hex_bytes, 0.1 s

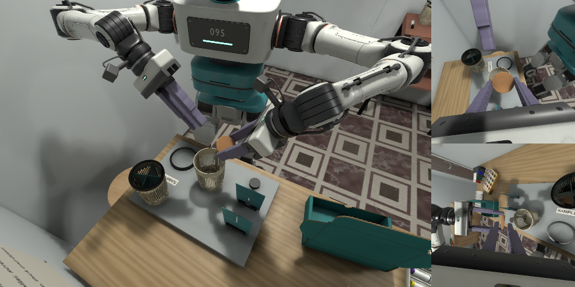R -59 384 390, 61 71 -35, -61 71 35, 24. L 20 449 366, -55 78 31, 50 0 87, 62. Base. Camera 664, -3 77 64, 100 3 0

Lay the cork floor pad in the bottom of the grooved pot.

800800800800800800CFF8AA7B380E7F685C8089C4800800800
